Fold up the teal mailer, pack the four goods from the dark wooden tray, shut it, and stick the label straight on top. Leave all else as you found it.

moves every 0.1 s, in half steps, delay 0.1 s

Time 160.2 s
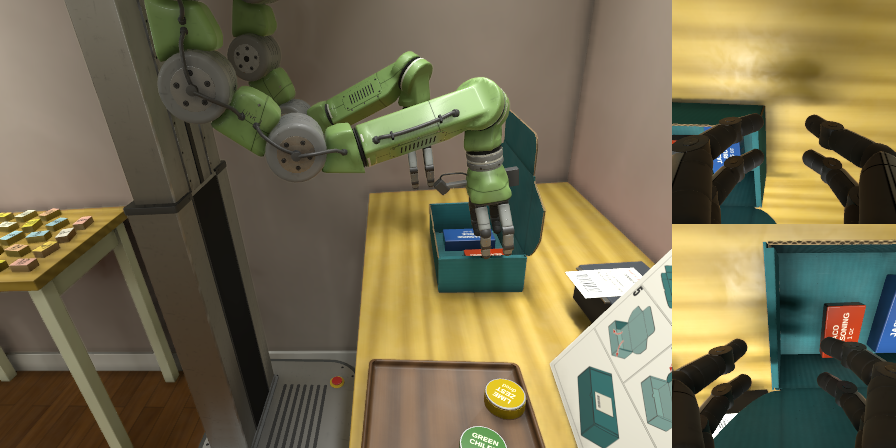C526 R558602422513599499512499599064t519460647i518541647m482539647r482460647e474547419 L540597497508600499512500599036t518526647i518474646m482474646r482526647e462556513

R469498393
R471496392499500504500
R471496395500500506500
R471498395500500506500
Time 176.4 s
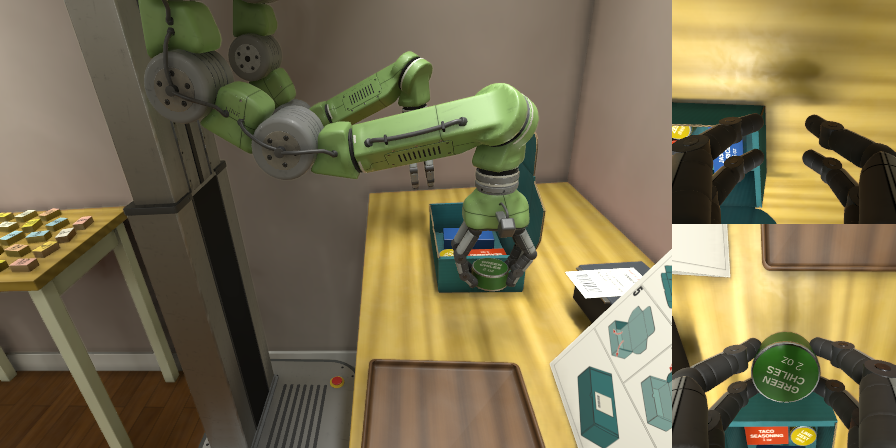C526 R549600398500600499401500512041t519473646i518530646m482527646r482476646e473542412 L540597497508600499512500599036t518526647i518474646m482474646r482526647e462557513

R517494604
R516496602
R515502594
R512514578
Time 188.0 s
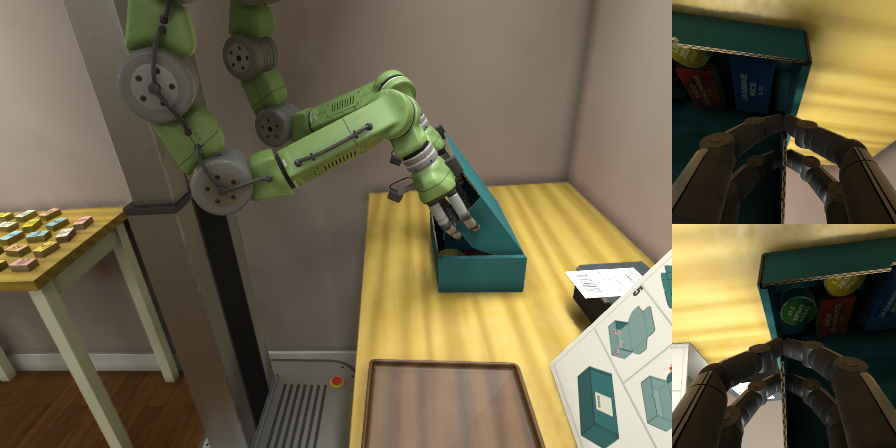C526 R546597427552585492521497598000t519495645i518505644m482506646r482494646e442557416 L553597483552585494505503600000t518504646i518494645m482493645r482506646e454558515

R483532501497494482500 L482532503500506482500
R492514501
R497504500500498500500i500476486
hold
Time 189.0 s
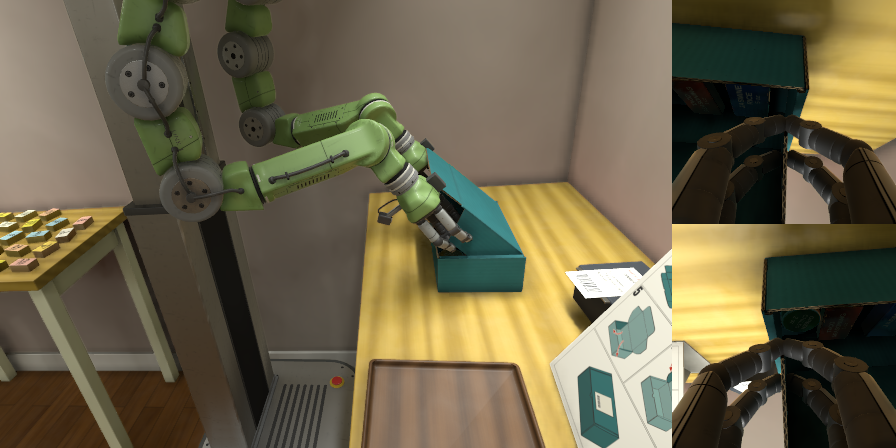C526 R543602427562578492517497599000t519495645i518505645m482506646r482494646e430557413 L551602483561579492509503600001t518510645i518493644m482491644r482510645e443558520

Lm500493501r500508501
Lm500498500r500502500
hold
Lr500498500
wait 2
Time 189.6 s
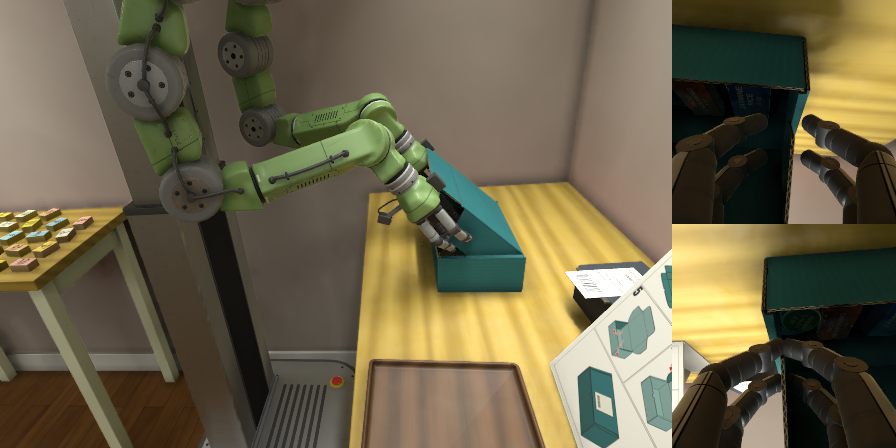C526 R543602427562578492517497599000t519495645i518505645m482506646r482494646e430557413 L551602483561579492509503600029t518523647i518477646m482477647r482523647e443558520

hold
hold
L502500501
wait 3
L478486505501502498500
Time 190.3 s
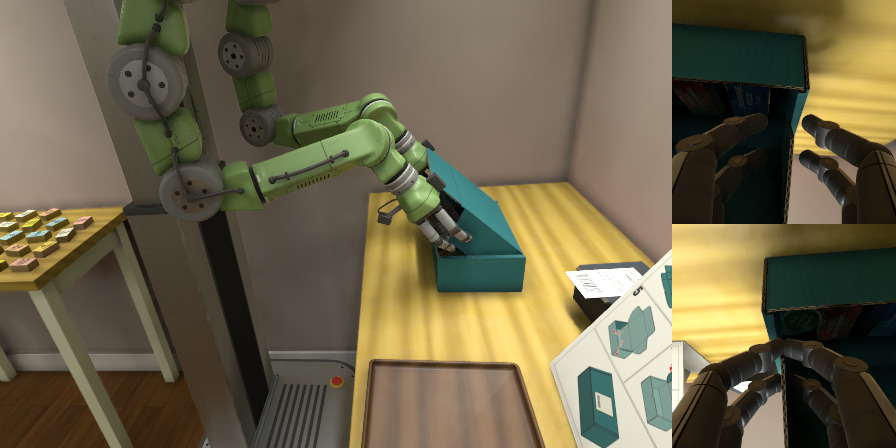C526 R543602427562578492517497599000t519495645i518505645m482506646r482494646e430557413 L551602483561579492509503600030t518523647i518477646m482477647r482523647e443558520

L457470511504504498500
L452468517506506500500
L460472526
L478480544504502501500
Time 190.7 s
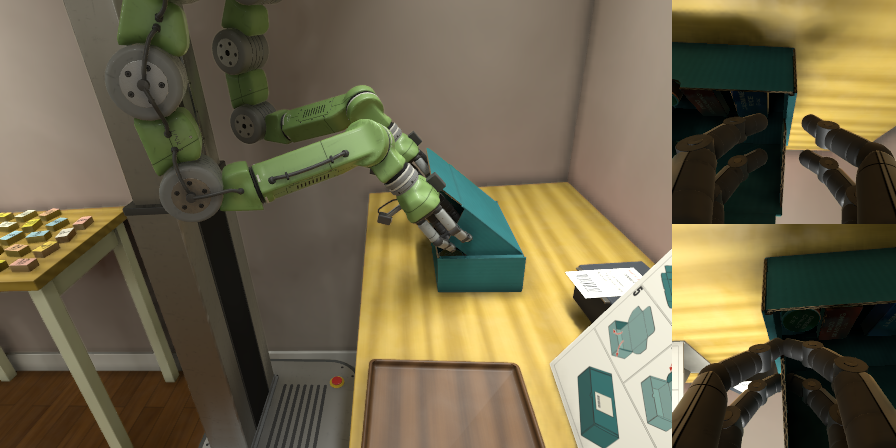C526 R543602427562578492517497599000t519495645i518505645m482506646r482494646e430557413 L543597486561579493512500599030t518523647i518477646m482477647r482523647e437556524

L497486560505502504500
L509486567506500508500
L514478564510498513500
L511450543509498521500
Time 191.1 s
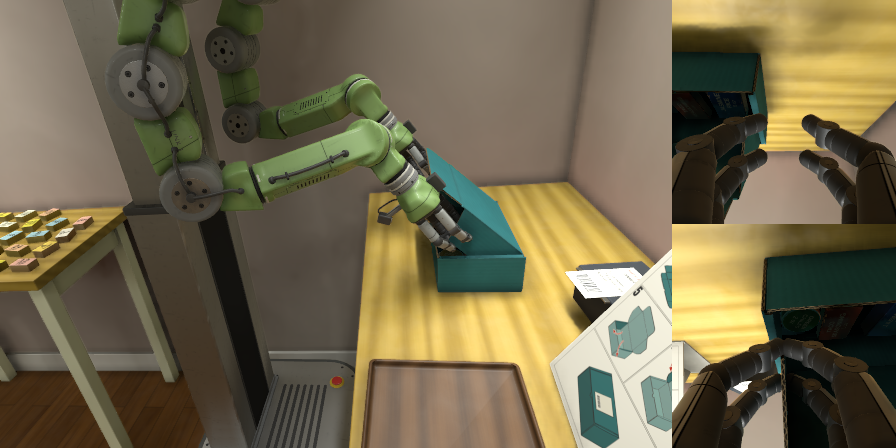C526 R543602427562578492517497599000t519495645i518505645m482506646r482494646e430557413 L542593499558582495513497599030t518523647i518477646m482477647r482523647e432555521

L506422521508498528500
L505404507507498532500
L503400497506498534500
L498416475503498531500
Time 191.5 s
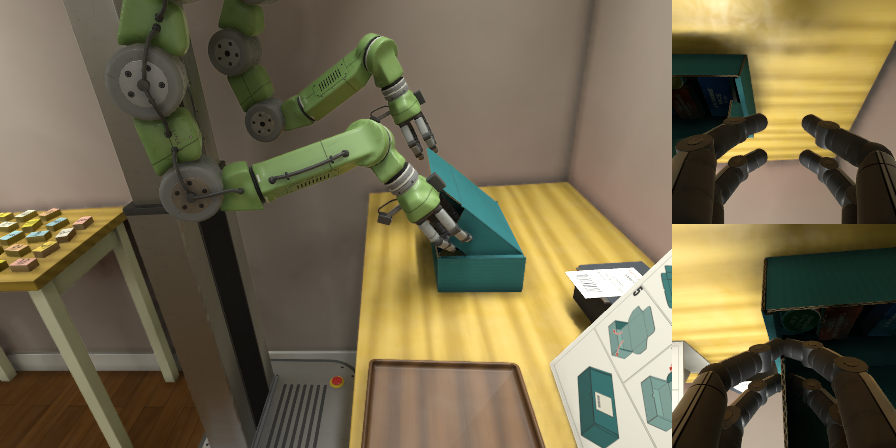C526 R543602427562578492517497599000t519495645i518505645m482506646r482494646e430557413 L543577504540591500513494599030t518523647i518477646m482477647r482523647e447554516

L496438449498498524500
L492466425496498515500
Re501500498 L489486407495500509500e523472485
L486498399494500508500e518478481
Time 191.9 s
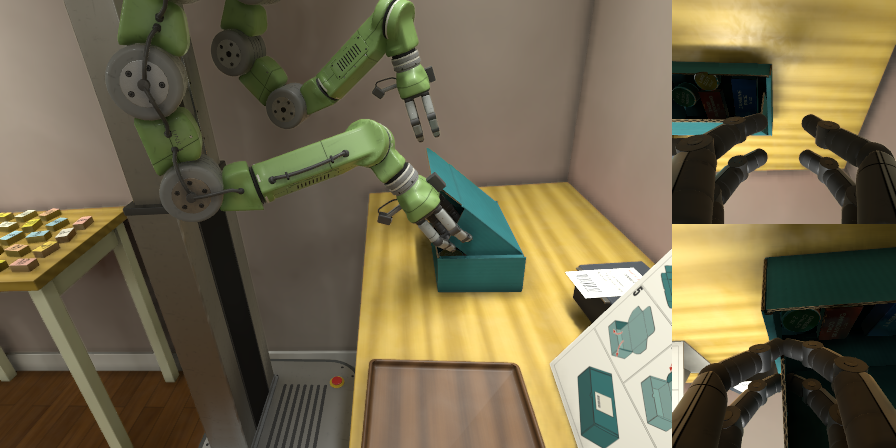C526 R543602427562578492517497599000t519495645i518505645m482506646r482494646e430557413 L542566491526596499513497599030t518523647i518477646m482477647r482523647e463547512

L486500402491500508500e521488478
Re502500501 L486506415491500508500e518490481
L487514432492500509500e514494483
L487520447492502509500e512502486
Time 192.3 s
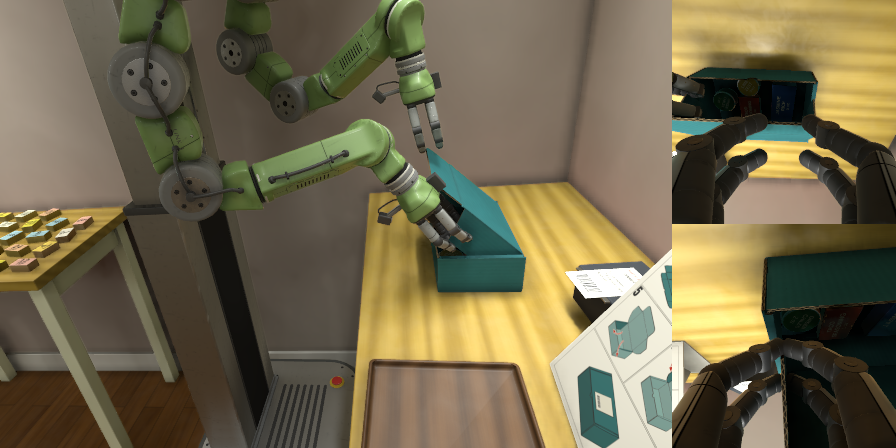C526 R543602427562578492517497599000t519495645i518505645m482506646r482494646e430557413 L539567471520598495513502599030t518523647i518477646m482477647r482523647e467543508

L489522460495502509500e512504489
L492516478496500507500
hold
hold
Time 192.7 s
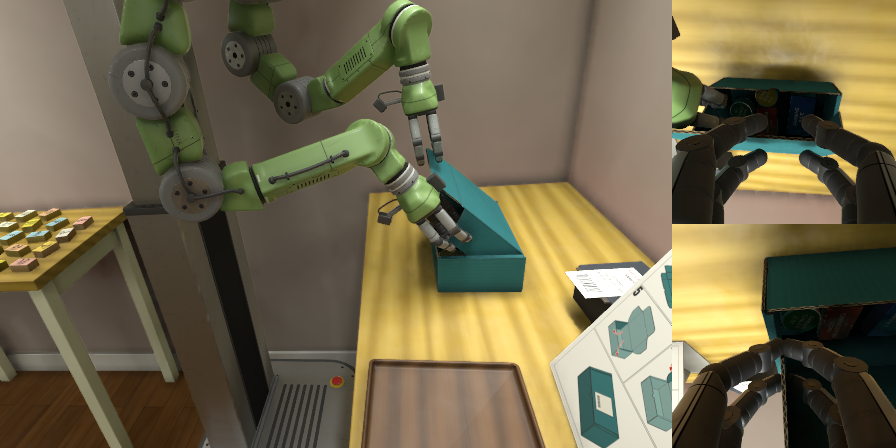C526 R543602427562578492517497599000t519495645i518505645m482506646r482494646e430557413 L537571464514599492513506599030t518523647i518477646m482477647r482523647e470543506

hold
Ri500477486m500473484r500529483
Rt499509494i500486492m500483490r500519489
Rt499494499i500504499m500501497r500499497
Rt500484501i500517502m500515500r500485500
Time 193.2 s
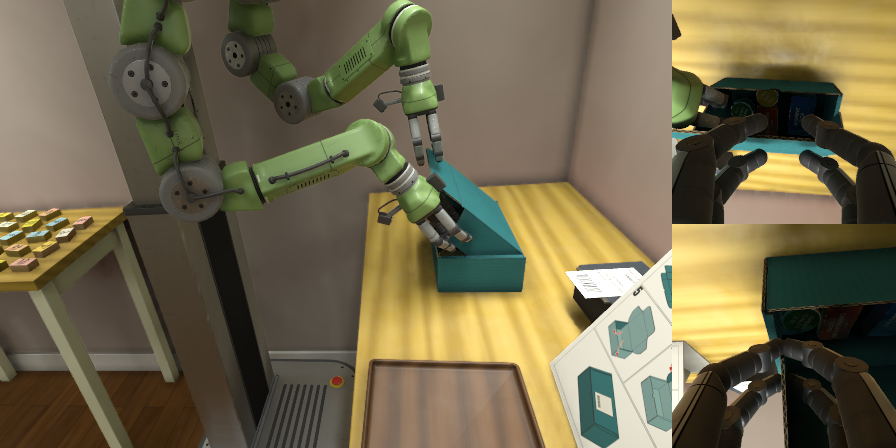C526 R543602427562578492517497599000t519495645i518504644m482507646r482493646e430557413 L537571464514599492513506599030t518523647i518477646m482477647r482523647e470543506

Rt500483502i500519503m500518501r500483501
Rt500486502m500517502r500483501
Rt500495501m500507501r500492501
Rt500499500r500498500
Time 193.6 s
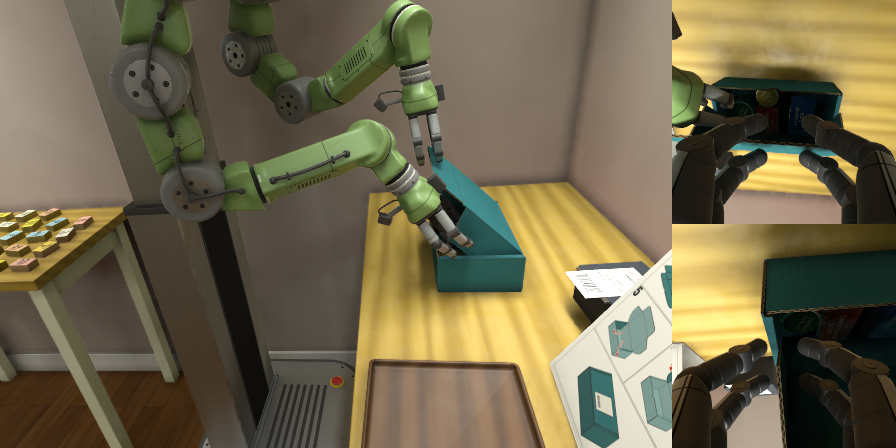C526 R543602427561579492517497599028t518477647i518521647m482523646r482476646e430557413 L537571464514599492513506599030t518523647i518477646m482477647r482523647e470543506

Rr500501500
Rr500502500
hold
Lr500501500
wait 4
R500500500
hold
hold
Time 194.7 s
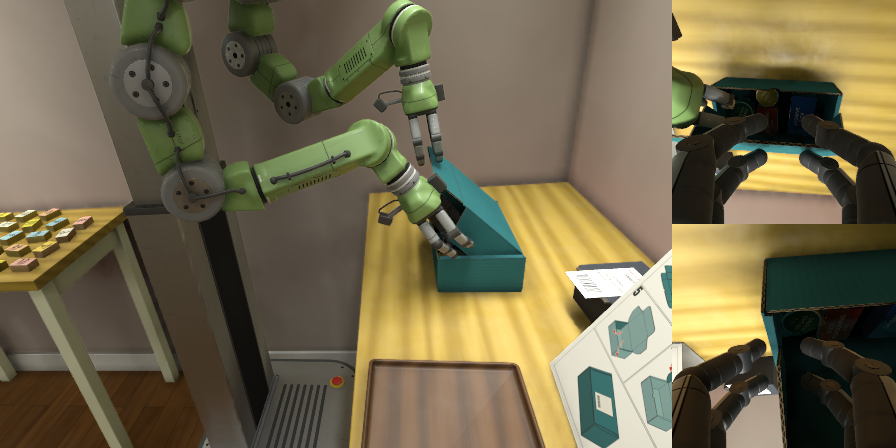C526 R544602427561579492517497599029t518477646i518523647m482523646r482477647e431557413 L537571464514599492513506599030t518523647i518477646m482477647r482523646e470543506

hold
R473484504497498500500
R449470504494496500500
R442466498494494500500
R449470486
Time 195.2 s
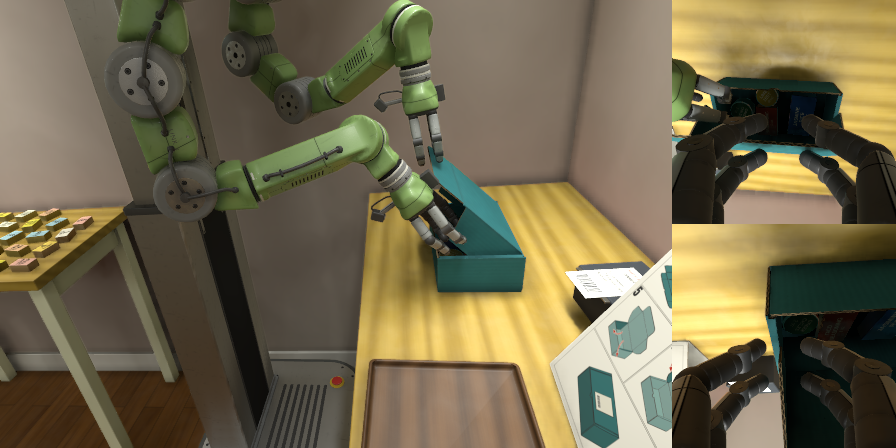C526 R539599427561579492515499599029t518477646i518523647m482523646r482477647e426556412 L537571464514599492513506599030t518523647i518477646m482477647r482523646e470543506

R465480460497498503500
R482486438495500506500 L497500500
R500488429495500512500 L493506502
R518488435497500519500 L486516504
